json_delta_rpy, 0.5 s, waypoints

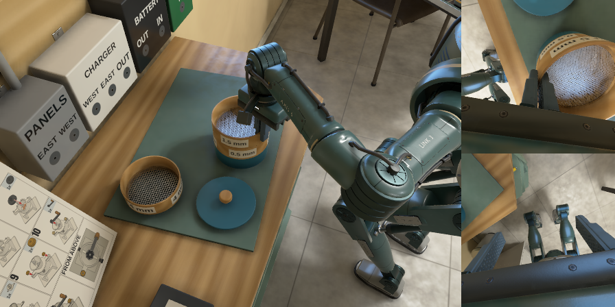R 416 14 340, 0 0 -100, 0 -100 0, 110. L 365 438 117, 0 0 -100, 100 -7 0, 4. Base. Camera 45 897 776, 41 -45 -80, -76 -65 -2

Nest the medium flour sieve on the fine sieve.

{"left": {"position": {"x": 0.1, "y": -0.1, "z": -1.3}, "rotation": {"roll": 0.1, "pitch": -0.2, "yaw": 0.0}, "grip": 0.15}}
